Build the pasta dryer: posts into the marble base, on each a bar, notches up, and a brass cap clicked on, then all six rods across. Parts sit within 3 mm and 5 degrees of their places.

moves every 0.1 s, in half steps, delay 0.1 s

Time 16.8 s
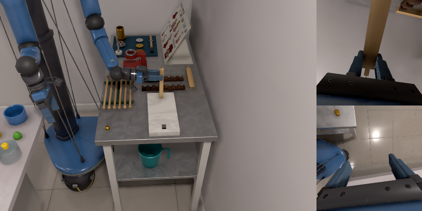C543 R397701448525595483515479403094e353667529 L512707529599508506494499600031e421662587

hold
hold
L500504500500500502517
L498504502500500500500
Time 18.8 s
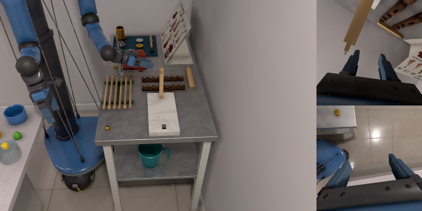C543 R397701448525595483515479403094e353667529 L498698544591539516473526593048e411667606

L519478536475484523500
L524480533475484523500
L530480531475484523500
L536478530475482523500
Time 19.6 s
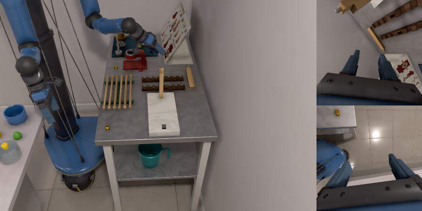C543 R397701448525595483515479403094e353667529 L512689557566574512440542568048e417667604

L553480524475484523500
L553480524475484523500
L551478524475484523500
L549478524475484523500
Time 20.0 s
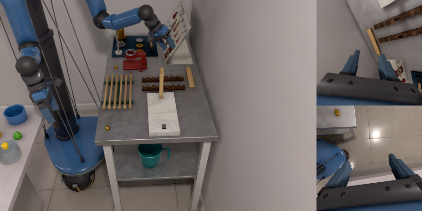C543 R397701448525595483515479403094e353667529 L523685562550586504425541552048e429664600

L547478522477484523500
L547476522477484523500
L545476523475484523500
L545476523475484523500
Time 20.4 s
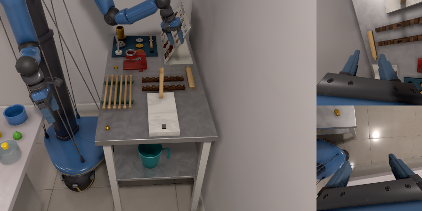C543 R397701448525595483515479403094e353667529 L534680567535594492413535534048e444658599

L545474523475484523500
L543474523475484523500
L541474523475484523500
L541474523475484523500
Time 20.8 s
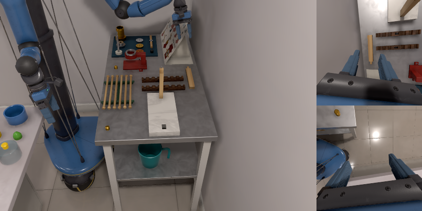C543 R397701448525595483515479403094e353667529 L544674572519595477404523517048e459650602

L539474525475484523500
L539474523476484521500
L537474522476484521500
L528478519480488517500
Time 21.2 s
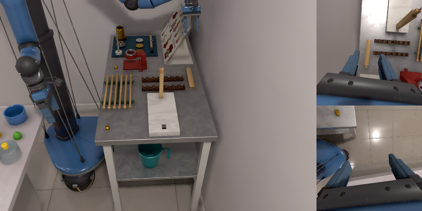C543 R397701448525595483515479403094e353667529 L553669577506592461400508502048e471640607

L520484514487492512500
L511490507493496507500
hold
hold
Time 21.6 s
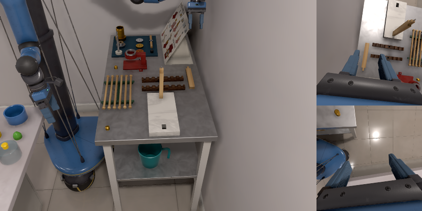C543 R397701448525595483515479403094e353667529 L556666580501588453400499497048e478633611

hold
hold
R500504500 L500504500
R500512500e500512500 L500512500e498516500
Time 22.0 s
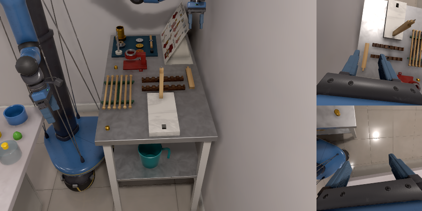C543 R397701448525595483515479403094e353667529 L556666580501588453400500497048e478633611

R500522500e500526500 L500522500e498526500
R500528500e500534500 L500530500e500534500
R500536500e500538500 L500536500e498538500
R500544500e500540502 L500546500e498544500
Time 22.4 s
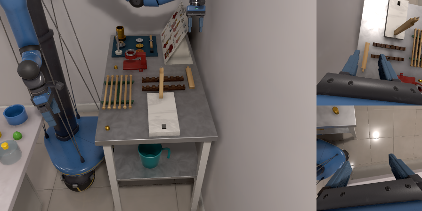C543 R397707448525595483515479403094e353672529 L556672580501588453400500497048e478637611

R500552500e498542502 L500552500e496546500
R500550500e498542502 L500548500e498546500
R498546500e500542502 L500544500e498546500
R498542500e500542500 L500542500e498544500
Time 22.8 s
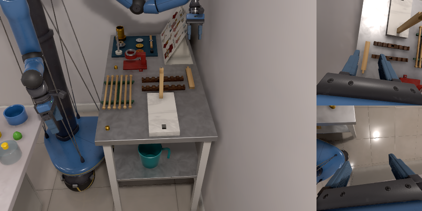C543 R397718448525595483515479403094e353681529 L556683580501588453400500497048e478647611

R500540500e500542500 L500540500e498544500
R500540500e500542500 L500540500e498544500
R500542500e500542500 L500542500e498544500
R500540500e500542500 L500540500e498544500
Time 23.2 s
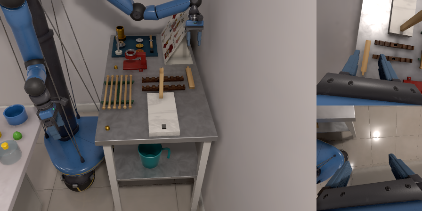C543 R397727448525595483515479403094e353690529 L556692580501588453400500497048e478656611

R500540500e500542500 L500540500e498544500
R500542500e500542500 L500542500e498544500
R500544500e500542502 L500544500e498544500
R500540500e500542500 L500540500e498544500
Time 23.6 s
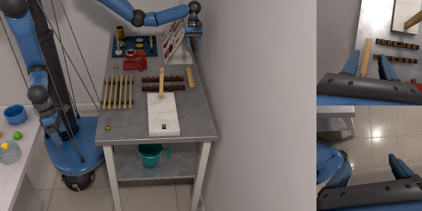C543 R397736448525595483515479403094e353700529 L556702580501588453400500497048e478666611

R498540500e500542500 L500540500e498544500
R498542500e500542500 L500540500e498544500
R500542500e500542500 L498542500e498544500
R500540500e500542500 L500540500e498542500
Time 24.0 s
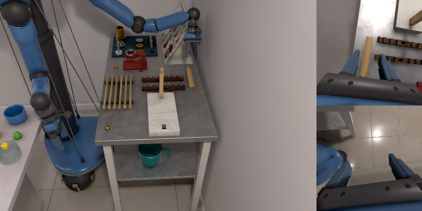C543 R397746448525595483515479403094e353709529 L556711580501588453400500497048e478675611

R500542500e500542500 L500542500e500542500
R500542500e500542500 L500542500e498544500
R500540502e500542500 L500540500e498544500
R500542500e500542500 L500542500e498544500
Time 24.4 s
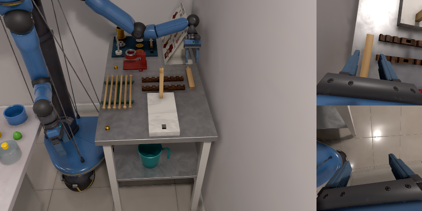C543 R397755448525595483515479403094e353719529 L556720580501588453400500497048e478685611

R500542500e500542500 L500542500e498544500
R500500496500500500500 L500500498
hold
hold
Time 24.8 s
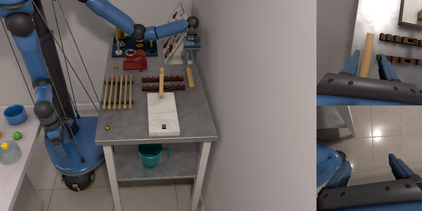C543 R397756448525595483515479404094e353721529 L556722580501588453400500497048e478687611

hold
hold
R520488512498498500500
R542476527496498500500
R563464541496496499500
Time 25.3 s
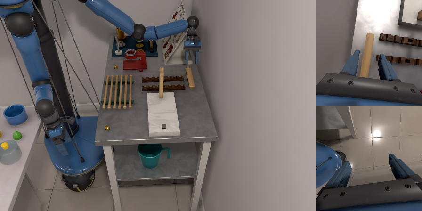C543 R400754449525595482516478404094e353721529 L556722580501588453400500497048e478687611

R576456547494496499500
R581454551494496499500
R584452548496494499500
R587448538494492501500
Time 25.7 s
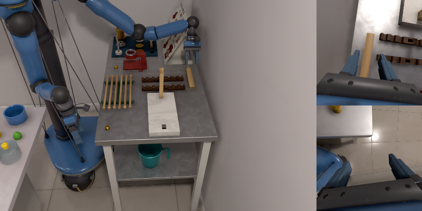C543 R416745460525594479519473405094e351721526 L556722580501588453400500497048e478687611

R589444523492492499500
R592442507492492499500
R592440491490490499500
R590438479490490499500
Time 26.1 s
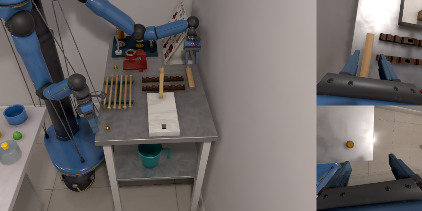C543 R436732463527593474524467409094e361722516 L556722580501588453400500497048e478687611

R587438471490490499500
R582436464488490499500
R575434457486488500500
R564432444486488500500
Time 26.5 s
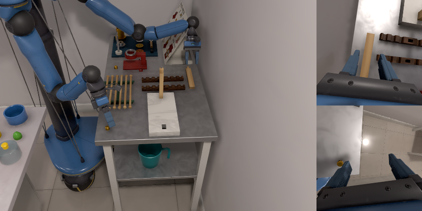C543 R455719456529590468531459414094e381718506 L556722580501588453400500497048e478687611

R550432431486488500500
R530434418486488498500
R513438410486488498500
R495444406486488500500
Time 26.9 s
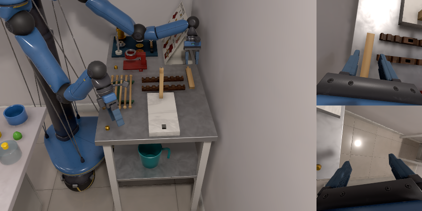C543 R464704440532586461539451422094e396710495 L556722580501588453400500497048e478687611

R482448403486488500500
R474452404488490499500
R472452405488492499500
R472454405488492499500
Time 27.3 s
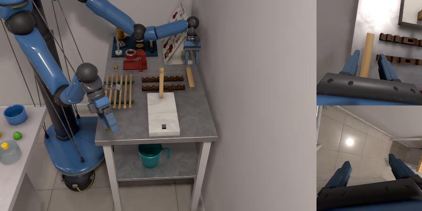C543 R460693419536583456545444431094e399703483 L556722580501588453400500497048e478687611

R473458411488490499500
R479464428490492499500
R484474450494496499500
R491486473
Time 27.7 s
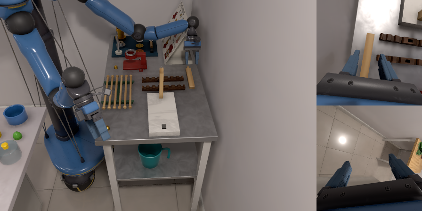C543 R455684401539579452549439438094e398697472 L556722580501588453400500497048e478687611

R497496492498500500500 L500500500
hold
hold
hold
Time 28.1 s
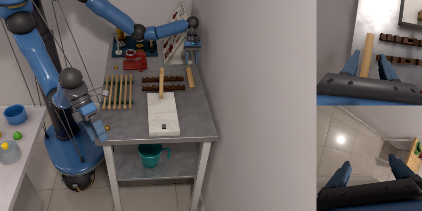C543 R455683399539578452549438439094e397696470 L556722580501588453400500497048e478687611

R500510500e500512498 L498510500e500512500
R500526500e500528498 L498526500e500530500
R500540500e500540498 L500540500e500540500
R500542500e500542500 L502542500e500542500
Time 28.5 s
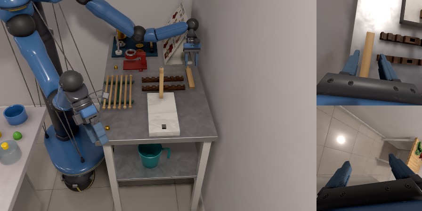C543 R454688399539578452549438439094e397699470 L556726580501588453400500497048e477690611

R500536500e500538498 L500536500e500540500
R498522500e502524498 L500522500e500526500
hold
hold
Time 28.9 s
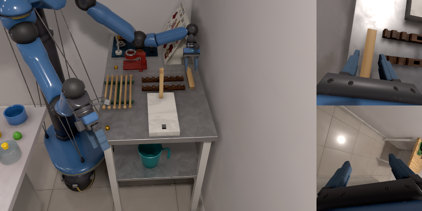C543 R455694399539578452549438439094e397707470 L557733580501588453400500497048e478698611

hold
hold
hold
L498520498
R500500502 L498542496
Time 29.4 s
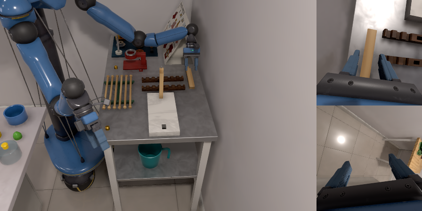C543 R454694399539578452549438439094e397707470 L556733580501588453400500497048e478698611

L499556490
L500558484
L500548482
L500534486
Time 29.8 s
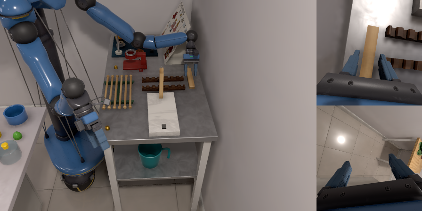C543 R454694400539578452549438439094e397707470 L556744577501588453400499497048e476700610

L501516492
hold
hold
hold
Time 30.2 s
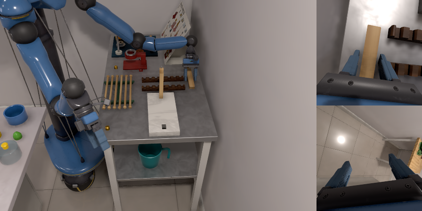C543 R455694399539578452549438439094e397707470 L556748575501588453400500497048e476700609

L500500502500498500460
L500500500500498500460
L500500500500500500460
hold
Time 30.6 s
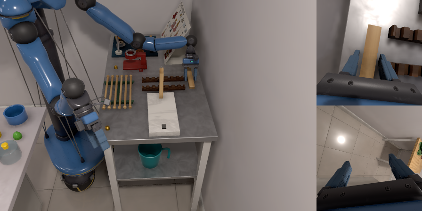C543 R455694399539578452549438439094e397707470 L556748575502588453400500496048e476700609

L498498500500500500466
hold
L500494500
L500472498
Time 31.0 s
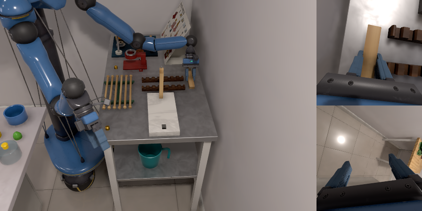C543 R455694399539578452549438439094e397707470 L556748575501588453400500496031e476700609

L499448492504502498500
L496442470511510491500
L491446445518518484500
L490454431522520481500
